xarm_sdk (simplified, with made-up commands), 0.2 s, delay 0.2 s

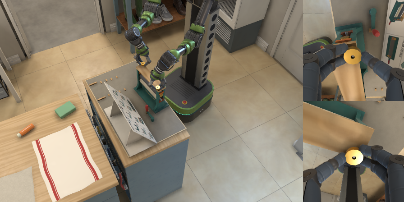R 629 121 1106, 0 -1 -100, 28 -96 1, 19, tips 0 -19 144, 12 17 145, -12 17 146. L 705 342 1107, -1 0 -100, 92 -40 -1, 20, tips 0 19 144, 12 -17 145, -12 -19 146. Base. Camera 1570 1249 2571, -41 -46 -79, -73 68 -2
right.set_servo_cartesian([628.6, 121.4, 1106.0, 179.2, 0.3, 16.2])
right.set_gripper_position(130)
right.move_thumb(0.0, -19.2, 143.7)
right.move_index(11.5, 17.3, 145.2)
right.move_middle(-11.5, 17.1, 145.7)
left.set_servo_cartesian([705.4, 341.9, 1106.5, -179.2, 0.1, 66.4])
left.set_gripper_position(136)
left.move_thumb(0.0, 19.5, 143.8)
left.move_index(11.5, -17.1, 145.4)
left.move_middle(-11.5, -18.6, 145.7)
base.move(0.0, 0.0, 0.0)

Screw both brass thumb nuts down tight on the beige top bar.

right.set_servo_cartesian([629.9, 121.7, 1107.3, 179.8, -0.2, -40.1])
right.set_gripper_position(33)
right.move_thumb(0.0, -14.7, 142.0)
right.move_index(11.5, 14.1, 144.4)
right.move_middle(-11.5, 12.9, 143.9)
left.set_servo_cartesian([704.5, 340.6, 1108.1, -180.1, 0.0, 9.9])
left.set_gripper_position(30)
left.move_thumb(0.0, 11.3, 140.7)
left.move_index(11.5, -10.6, 143.4)
left.move_middle(-11.5, -11.3, 143.8)
